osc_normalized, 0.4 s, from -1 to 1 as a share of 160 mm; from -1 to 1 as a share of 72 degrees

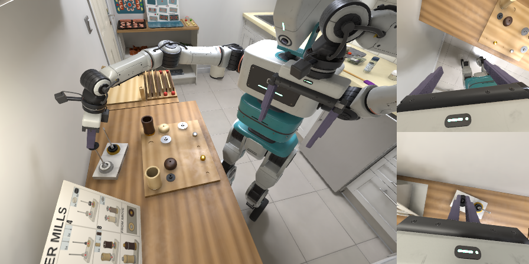R 712 -382 192, 32 -19 -93, -51 -86 0, 14. L 345 139 382, 0 0 -100, 0 -100 0, 128. Base. Camera 774 202 719, -53 -46 -71, -69 73 4

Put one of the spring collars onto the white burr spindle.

[0.000, 0.002, -0.379, 0.000, 0.000, 0.000, 0.90, 0.000, 0.000, 0.000, 0.000, 0.000, 0.000, -1.00, 0.000, 0.000, 0.000]
